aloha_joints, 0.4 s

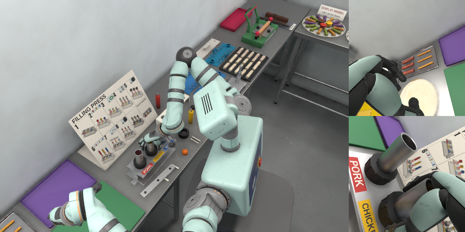R joints 124 50 -105 137 -148 76 -93, 412 -35 119, 3 0 -100, 95 32 3, 61, tips 13 2 104, 20 76 106, 6 76 105. L joints 52 122 -20 108 127 -83 61, 452 439 334, 0 0 -100, -97 -26 0, 21, tips 14 -16 90, 14 -62 92, 5 -37 63. Torso joints 179. Base. Camera 34 626 1181, 25 -62 -75, -93 -37 0
[0.901, 2.133, -0.347, 1.887, 2.212, -1.456, 1.069, 0.26, 0.014, -0.016, 0.090, 0.014, -0.062, 0.092, 0.005, -0.037, 0.063, 2.168, 0.875, -1.840, 2.387, -2.585, 1.320, -1.620, 0.76, 0.013, 0.002, 0.104, 0.020, 0.076, 0.106, 0.006, 0.076, 0.105, 0.179, 0.000, 0.000, 0.000]

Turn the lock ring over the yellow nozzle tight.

[0.902, 2.133, -0.348, 1.885, 2.212, -1.455, 1.067, 0.26, 0.014, -0.016, 0.091, 0.014, -0.062, 0.092, 0.005, -0.037, 0.063, 2.163, 1.053, -1.959, 2.291, -2.193, 0.554, -2.330, 0.76, 0.013, 0.002, 0.104, 0.019, 0.076, 0.105, 0.006, 0.076, 0.105, 0.179, 0.000, 0.000, 0.000]
